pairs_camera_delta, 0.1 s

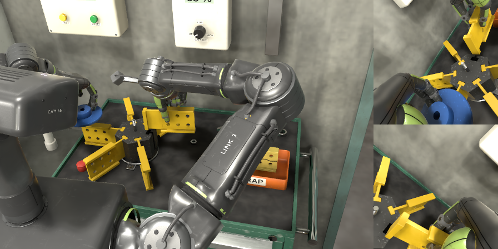R -52 -25 1088, 6 77 63, 21 -63 75, 0, tips 14 37 124, 23 51 126, 5 53 125, -11 43 55, -22 42 51. L -288 -39 1093, 6 79 62, -70 47 -54, 39, tips 14 -20 124, 24 -74 125, 7 -74 125, -10 -43 56, -22 -42 51. Base. Camera 1762, -6 -79 -62

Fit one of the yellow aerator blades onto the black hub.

R: position x=-4 y=+4 z=+9 rotation rx=+1.3 ry=+4.4 rz=+1.2 grip=-1 thumb thumb_x=+3 thumb_y=+16 thumb_z=-6 index index_x=-2 index_y=-10 index_z=-4 middle middle_x=+0 middle_y=-6 middle_z=-4 ring ring_x=+0 ring_y=-1 ring_z=+0 little little_x=+1 little_y=+0 little_z=+1 | L: position x=+0 y=+0 z=+0 grip=-15 thumb thumb_x=+1 thumb_y=-19 thumb_z=-4 index index_x=-2 index_y=+10 index_z=-2 middle middle_x=+0 middle_y=+10 middle_z=-3 ring ring_x=+0 ring_y=+0 ring_z=+0 little little_x=+1 little_y=+0 little_z=+0 | base forward=+0 left=+0 turn_left=+0.0
